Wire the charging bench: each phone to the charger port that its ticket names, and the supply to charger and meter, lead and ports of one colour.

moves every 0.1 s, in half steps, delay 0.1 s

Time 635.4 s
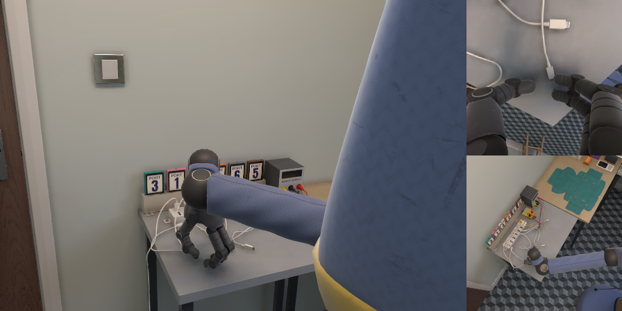C518 R489639478500600500583500444028t500474659i515525660m485525661e585585408

R500454500
R499454498
R499470498
R499486496
R500496497
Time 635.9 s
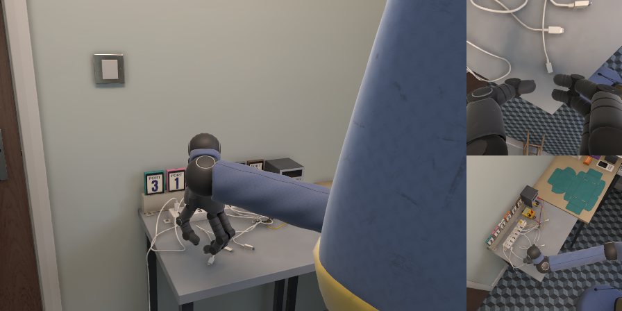C518 R489630478500600500583500444028t500474659i515525660m485525661e589582414

hold
hold
R511490505500496500500t500505500i500496500m500495500
R522480514500490500500t500503499i500498499m500498499e508502494
R540470528500482500500t500506497i500496498m500496498e517506490
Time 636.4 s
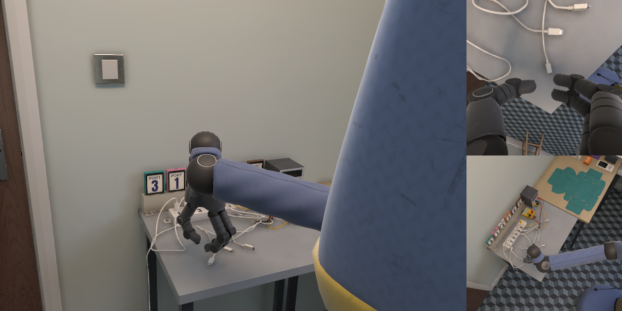C518 R492628480501600500584500446023t500477659i515522660m485522660e590582414

R553464541498472501500t500500499i500499499m500499499e524506493
R571464555499452506500t500503498i500497499m500496499e525508490
R582470564497434507500t500505498i500495498m500494498e518510477
R590482568499428506500t500499501i500500501m500500501
R591490570502430503500t500502500i500498500m500498500
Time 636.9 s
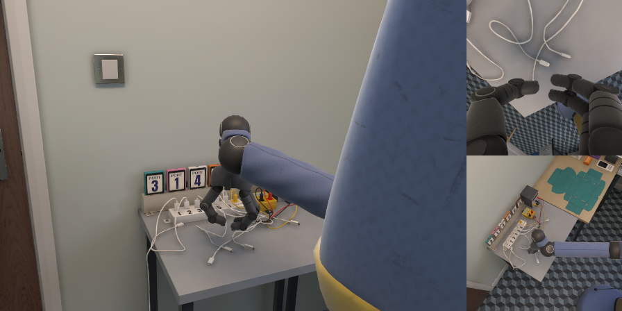C518 R513621497496600498600503496016t500480657i515519659m485518659e596585409

R593498572505444497500t500498502i500501502m500502502
R593498572506456491500
R593498572506462488500
R593498572506462488500t500499501
R593498572504450492500
